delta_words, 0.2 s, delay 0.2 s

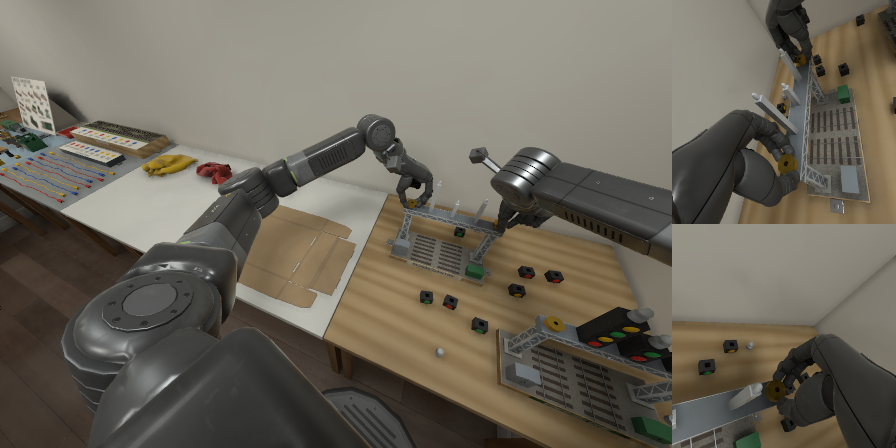R 385 419 380, 1 100 8, 91 -4 40, 13, tips 5 33 123, 23 60 125, 6 61 125, -10 42 59, -21 41 53. L 188 420 470, 4 100 -7, -100 3 -7, 17, tips 17 -30 123, 24 -62 124, 6 -63 124, -10 -42 57, -22 -41 51. Base. Head 40 43. Camera 587, -3 73 69, 100 5 0

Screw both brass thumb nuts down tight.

R right 0 tipaway 0 close 13t510503500i500499500m500500499r500499504l500499504 L right 0 tipaway 0 close 16t499472489i498512496m500512495r499500500l500500500 B500500500 E499500
